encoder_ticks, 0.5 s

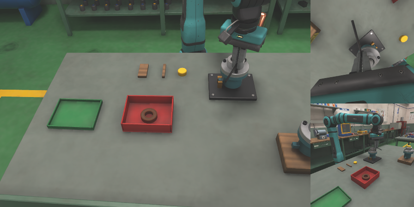R joints -18 -11 107 1 85 -139, 515 150 138, -1 1 -100, -39 -92 0, 4. Camera 1178 55 662, -67 -16 -73, -16 98 -7
1842,1920,3265,2054,3012,467,4

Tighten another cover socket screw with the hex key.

1844,1918,3269,2055,3008,655,0
